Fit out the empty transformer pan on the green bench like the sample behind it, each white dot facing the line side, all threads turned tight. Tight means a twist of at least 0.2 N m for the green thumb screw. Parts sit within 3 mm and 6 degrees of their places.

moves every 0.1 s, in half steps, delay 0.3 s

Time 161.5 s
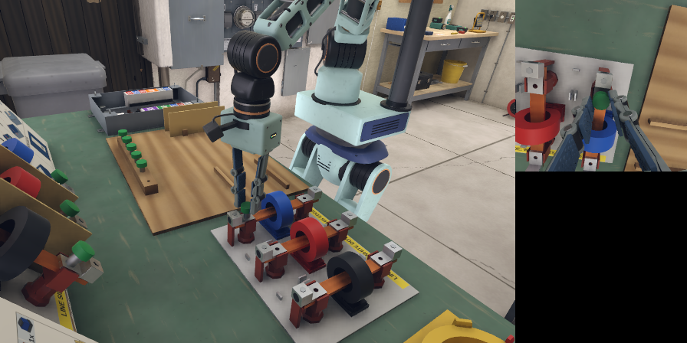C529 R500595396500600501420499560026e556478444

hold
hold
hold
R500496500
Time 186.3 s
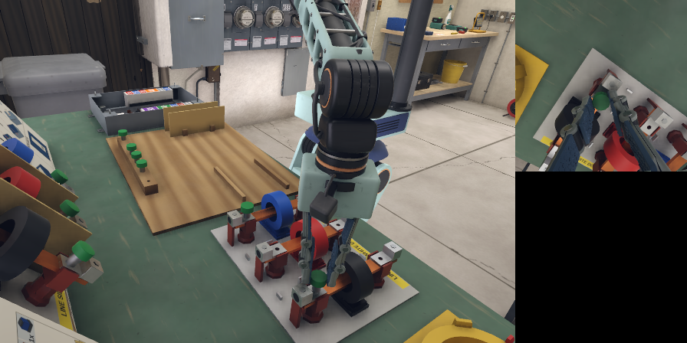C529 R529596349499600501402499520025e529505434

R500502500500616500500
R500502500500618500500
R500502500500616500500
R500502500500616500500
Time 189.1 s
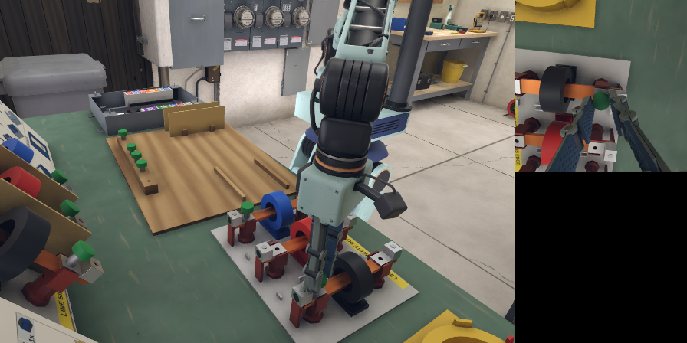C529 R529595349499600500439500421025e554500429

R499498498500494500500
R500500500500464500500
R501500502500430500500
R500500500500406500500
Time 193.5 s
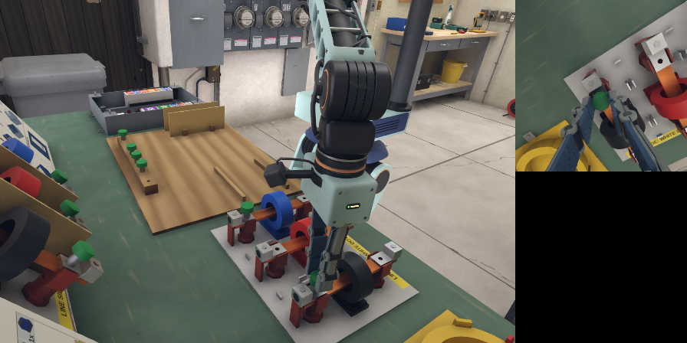C529 R529596349500600501485499599025e534503433

R500500500501616502500
R500500500501616502500
R500500500500616500500
R500500500500616500500
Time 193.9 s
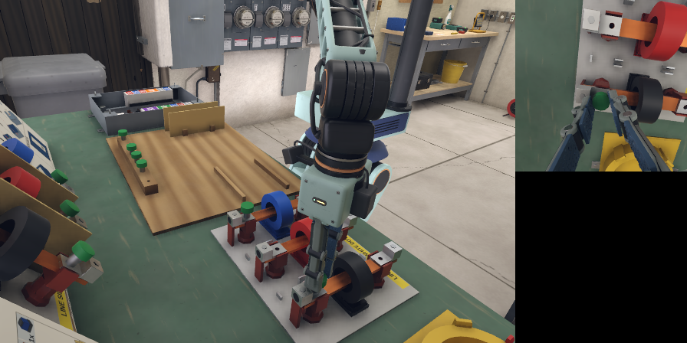C529 R529596349500600500566500575025e537501433

R500500500500616500500
R500500500500616500500
R500500500500618500500
R500500500500616500500
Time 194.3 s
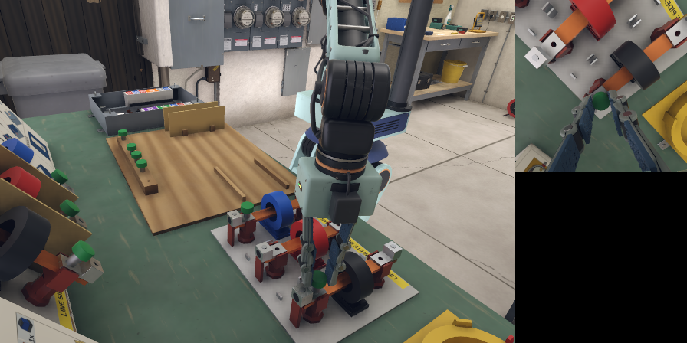C529 R529596349499600500600501499025e542500432

R500500500500616500500
R500500500500616500500
R500500500500616500500
R500500500500616500500
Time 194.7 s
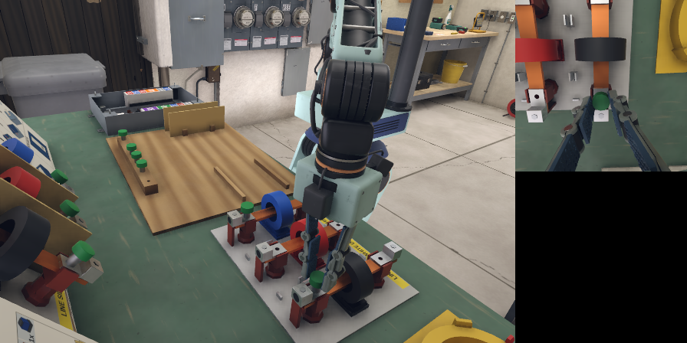C529 R529596349499600500563501423025e547500431

R500500500500612500500
R500500500500588500500
R500500500500558500500
R500500500500530500500
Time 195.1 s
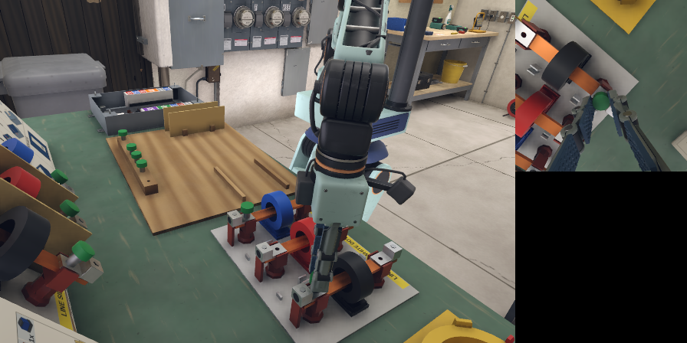C529 R529596349499600500483500401025e551500430

hold
hold
R500500500500500500511
hold
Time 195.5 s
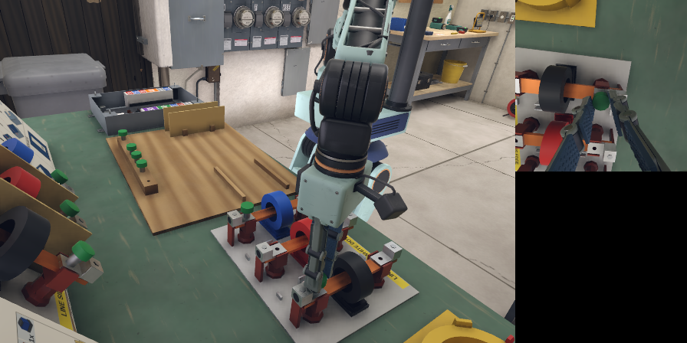C529 R529596349499600500439500420025e553500429

hold
hold
R500500500500494500500
R500500500500464500500
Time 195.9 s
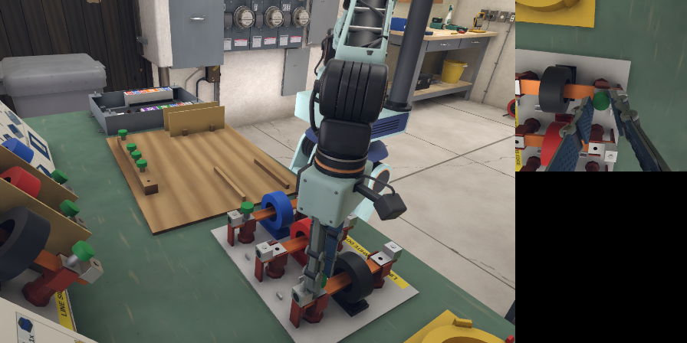C529 R529596349499600500439500421032e553500429

R500500500500430500500
R500500500500404500500
R498500501500390500500
R500500500500386500500
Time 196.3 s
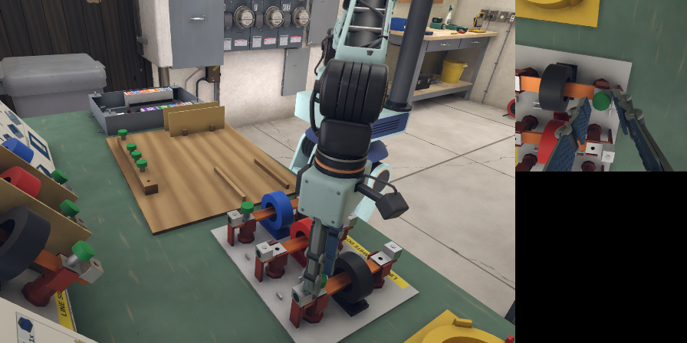C529 R529596349499600500448500415036e553500430

R500500500500384500500
R500500500500384500500
R500500500500384500500
R500500500500384500500
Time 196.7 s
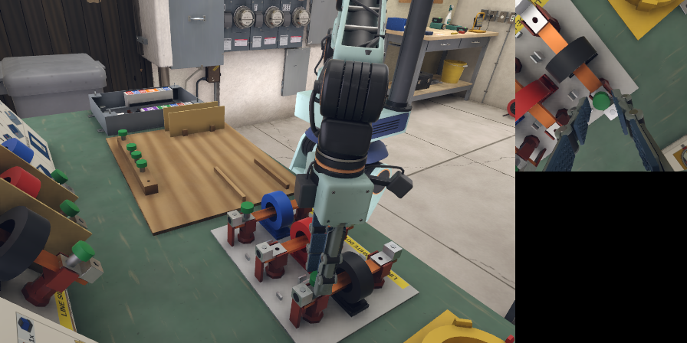C529 R529596349499600500522501403036e549500430

R500500500500384500500
R500500500500384500500
R500502500500384500500
R500502500500386500500
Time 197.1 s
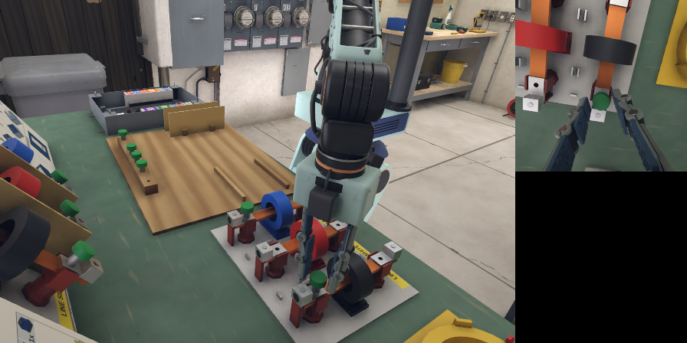C529 R529596349499600500589501454036e544500431

R500500500500384500500
R500498500500382500500
R500500500500384500500
R500500500500386500500
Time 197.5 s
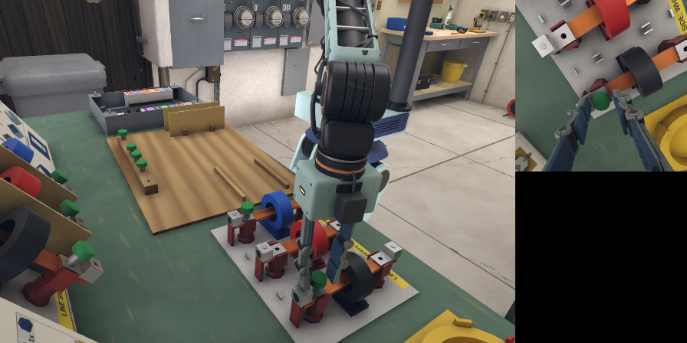C529 R529596349499600500593501537036e540501432

R500500500500384500500
R500500500500384500500
R500500500500382500500
R500500500500382500500
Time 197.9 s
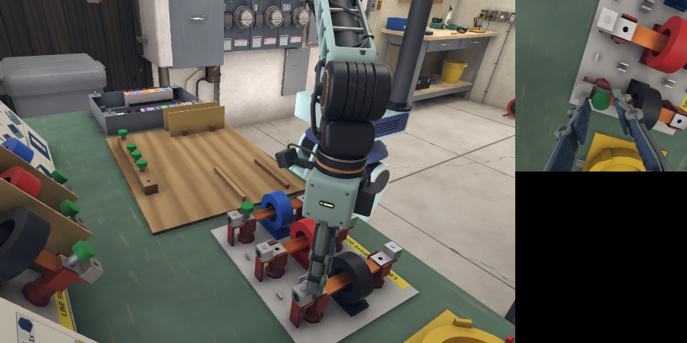C529 R529596349499600500531500595036e536502433

R500500500500384500500
R500500500500386500500
R500500500500390500500
R500500500500412500500
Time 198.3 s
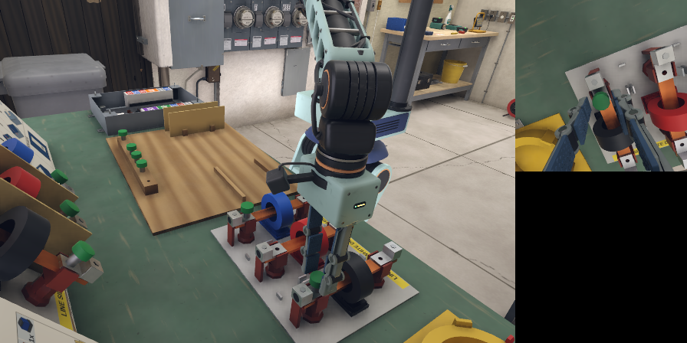C529 R529596349499600501447499585036e532504434

R500500500500440500464
R500500500500470500500
hold
hold
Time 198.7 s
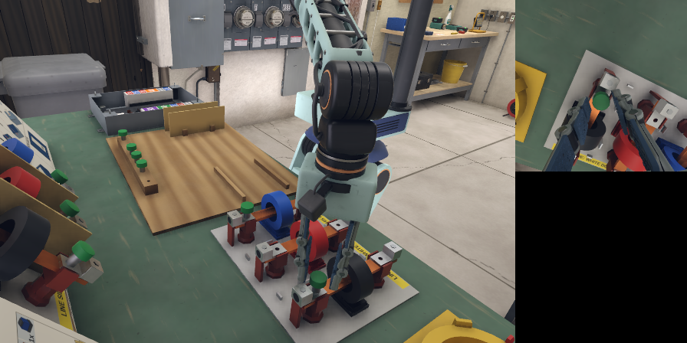C529 R529596349499600501403499524036e529506434

hold
hold
R500502500500506500500
R500502500500536500500
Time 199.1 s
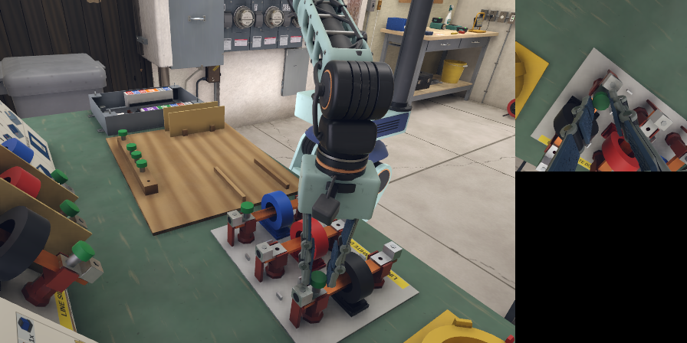C529 R529596349499600501401499511025e528506434

R500502500500570500500
R500502500500596500500
R500502500500610500500
R500502500500616500500
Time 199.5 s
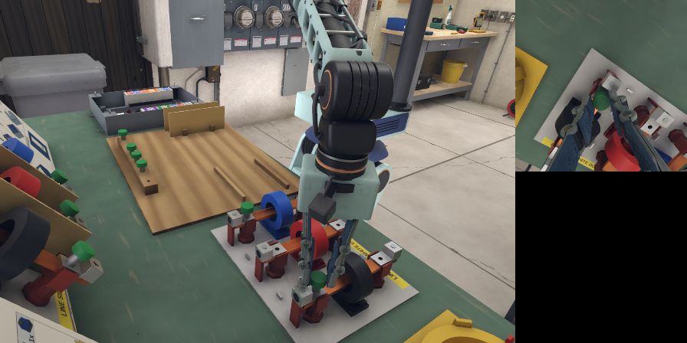C529 R529596349499600501402499522025e529506434

R500502500500616500500
R500502500500616500500
R500502500500618500500
R500502500500616500500
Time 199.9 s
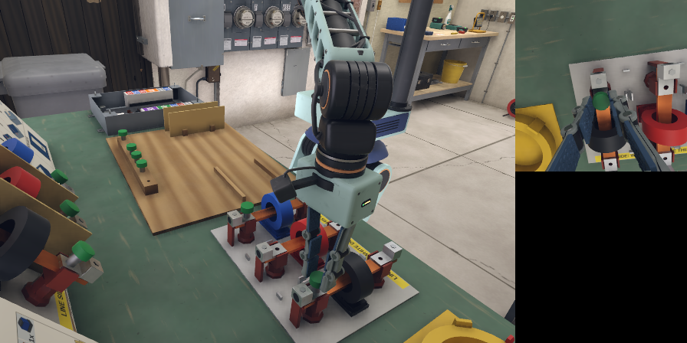C529 R529596349499600501446499584025e532504434

R500502500500616500500
R500502500501616502500
R500502500501618502500
R500502500500616500500
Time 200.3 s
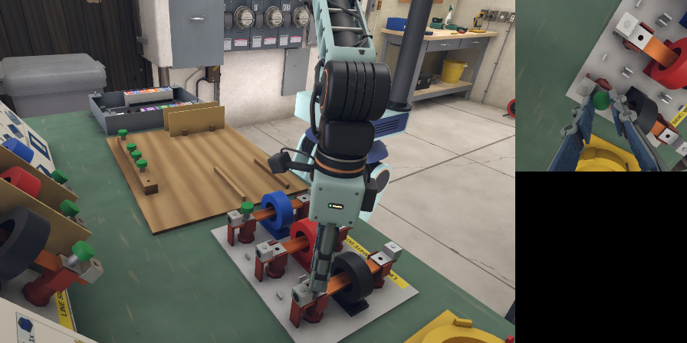C529 R529596349500600501529500596025e536502433

R500502500500616500500
R500502500500616500500
R500502500500616500500
R500502500500616500500
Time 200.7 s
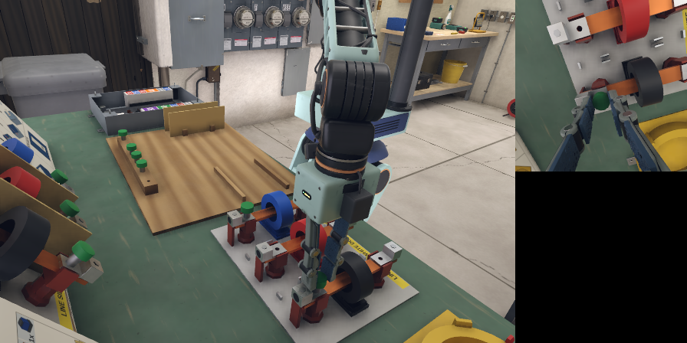C529 R529596349499600500592500540025e540501432

R500502500500616500500
R500502500500616500500
R500502500500616500500
R500502500500616500500
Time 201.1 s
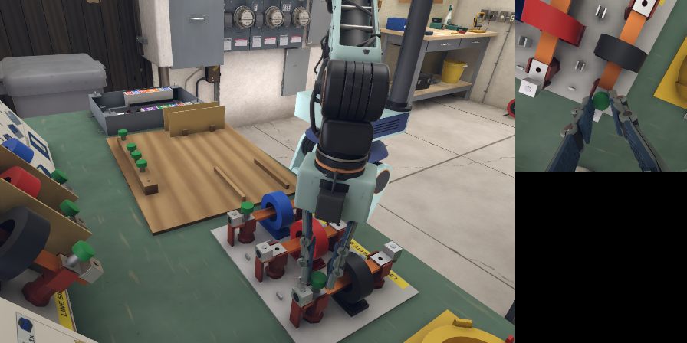C529 R529596349499600500590501456025e545500431

R500502500500618500500
R500502500500618500500
R500502500500614500500
R497502499500590500500
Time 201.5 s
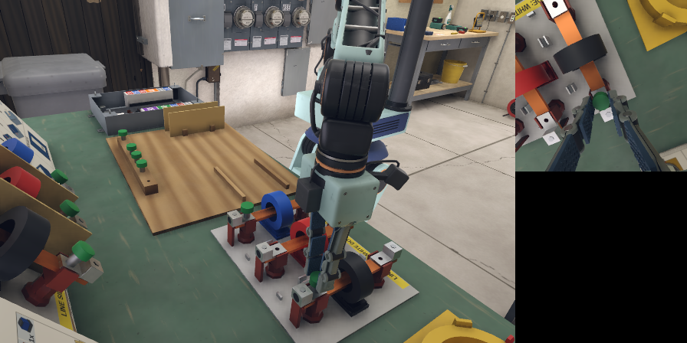C529 R529596349499600500526500403025e549500430

R498502501500562500500
R500502500500532500500
hold
hold
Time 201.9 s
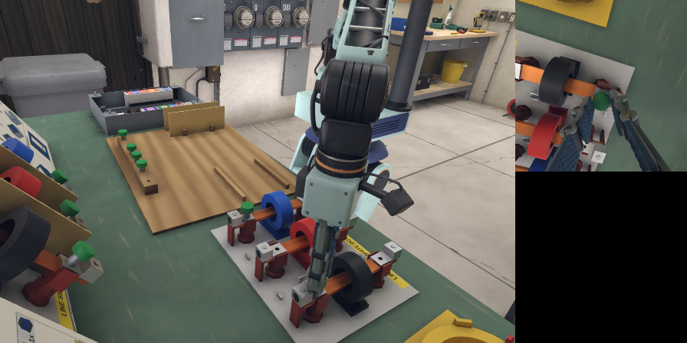C529 R529596349499600500450500413026e553500429

R502502499500502500516
hold
hold
hold
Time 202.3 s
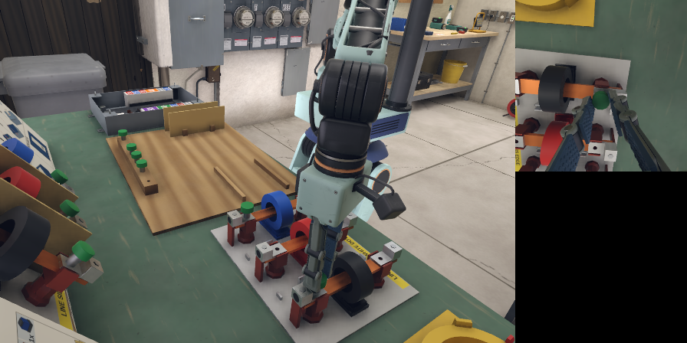C529 R528596349499600500439500421025e554500429

R499496498
R498478501
R496458505500496500500
R483442518500488500500
